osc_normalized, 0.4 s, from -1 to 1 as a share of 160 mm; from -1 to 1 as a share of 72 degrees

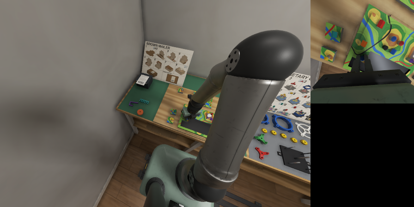R 375 80 47, 0 0 -100, 51 -86 0, 12. Base. Camera -2 176 724, 51 20 -84, 37 -93 0

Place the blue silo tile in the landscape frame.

[0.000, 0.000, 0.000, 0.000, 0.000, 0.000, 0.55, 0.000, 0.000, 0.000]
